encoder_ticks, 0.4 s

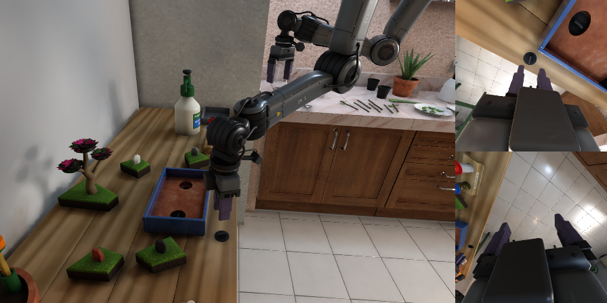R joints 10 -8 -41 94 3 -107 38, 389 51 1126, 0 0 -100, 0 -100 0, 94. L joints 2 -5 81 82 13 -78 -28, 97 593 930, 0 0 -100, 92 -40 0, 30. Torso joints 741. Base. Camera -296 966 1397, 63 -61 -48, -67 -74 6
2162,1961,1584,3120,2082,832,2486,94,2072,1996,2971,2984,2201,1163,1733,30,741,0,0,2048

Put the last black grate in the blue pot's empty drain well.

2162,1961,1584,3120,2082,832,2486,94,2077,2004,2990,2932,2173,1207,1717,30,741,0,0,2048
